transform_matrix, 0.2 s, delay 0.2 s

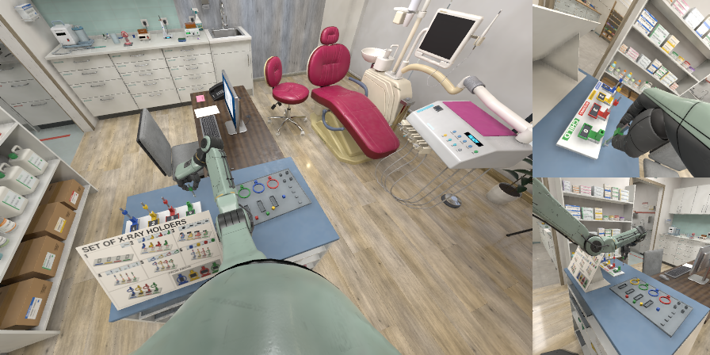R 622 368 162, -3 9 -100, -19 98 10, 1, tips 20 43 149, 21 71 150, 8 53 78, -14 51 69. Base. Camera 107 3 871, 64 2 -77, 3 -100 0
matrix: -0.981 -0.191 -0.031 0.622 -0.193 0.977 0.095 0.368 0.012 0.099 -0.995 0.162; gripper: 0.001; thumb: 0.020 0.043 0.149; index: 0.021 0.071 0.150; middle: 0.008 0.053 0.078; ring: -0.014 0.051 0.069
base: 0.000 0.000 0.000

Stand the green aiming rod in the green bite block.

matrix: -0.953 -0.299 -0.041 0.603 -0.302 0.948 0.097 0.407 0.010 0.105 -0.994 0.148; gripper: 0.000; thumb: 0.020 0.049 0.147; index: 0.022 0.065 0.148
